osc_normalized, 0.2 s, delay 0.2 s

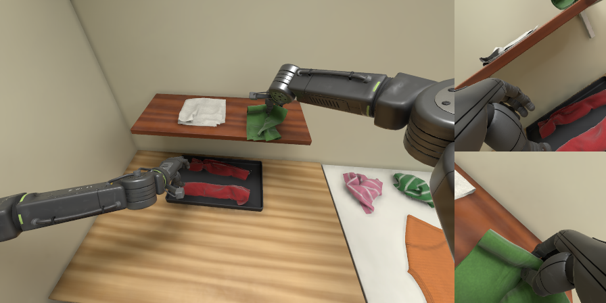R 715 -77 1235, 14 1 -99, 99 0 14, 0, tips 16 43 101, 19 52 106, 4 44 104, -11 42 102, -23 44 92. L 515 186 1110, 33 -18 -93, -94 1 -34, 46, tips 13 -10 104, 18 -69 105, 3 -69 105, -11 -69 102, -23 -71 92. Base. Head 6 45. Camera 136 9 1608, 71 7 -70, 10 -100 0

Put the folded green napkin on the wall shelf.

[0.056, 0.001, -0.024, 0.000, 0.000, 0.000, 1.00, 0.000, 0.000, 0.000, 0.000, 0.000, 0.000, 0.000, 0.000, 0.000, 0.000, 0.000, 0.000, 0.000, 0.000, 0.000, 0.000, 0.000, 0.000, 0.000, 0.000, 0.000, -0.14, 0.000, 0.000, 0.000, 0.000, 0.000, 0.000, 0.000, 0.000, 0.000, 0.000, 0.000, 0.000, 0.000, 0.000, 0.000, 0.000, 0.000, 0.000, 0.000, 0.000]
